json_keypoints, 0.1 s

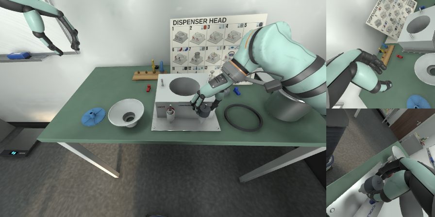R 522 -65 105, 0 0 -100, -28 96 0, 33, tips 13 17 105, 20 63 106, 6 62 105. L 529 312 286, 0 0 -100, -91 42 0, 26, tips 12 -20 104, 21 -58 106, 5 -59 106. Base. Camera 258 15 392, 65 14 -75, 15 -99 -5
{"right": {"points": [522.1, -65.7, 224.6, 529.6, -90.8, 104.5, 514.9, -39.6, 104.7], "thumb": [12.9, 16.5, 104.8], "index": [20.5, 62.5, 105.9], "middle": [5.6, 62.4, 105.4]}, "left": {"points": [529.4, 311.6, 405.9, 508.7, 321.1, 285.9, 550.3, 302.0, 286.0], "thumb": [12.3, -20.0, 104.3], "index": [20.6, -58.0, 105.6], "middle": [5.1, -58.5, 105.6]}, "base": [0.0, 0.0, 0.000]}

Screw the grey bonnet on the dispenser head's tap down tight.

{"right": {"points": [521.7, -64.0, 224.4, 527.0, -81.3, 104.4, 516.0, -47.1, 104.4], "thumb": [12.9, 18.9, 104.3], "index": [19.9, 55.5, 105.8], "middle": [5.6, 57.4, 105.4]}, "left": {"points": [528.9, 311.8, 406.0, 508.0, 321.5, 286.0, 550.0, 302.3, 286.0], "thumb": [12.2, -19.9, 104.3], "index": [20.6, -57.8, 105.6]}, "base": [-0.1, 0.0, 0.000]}
